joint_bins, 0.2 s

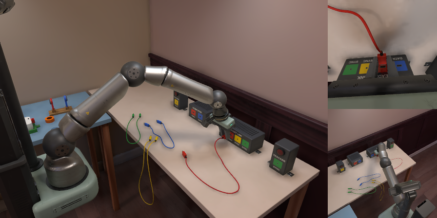R joints 4 50 -30 71 40 48 -42, 719 -222 54, 36 -1 -93, 2 100 0, 19. Torso joints 393. Camera -64 -844 698, 50 73 -46, 82 -57 -1

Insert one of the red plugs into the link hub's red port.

128 132 125 122 130 131 129 21 128
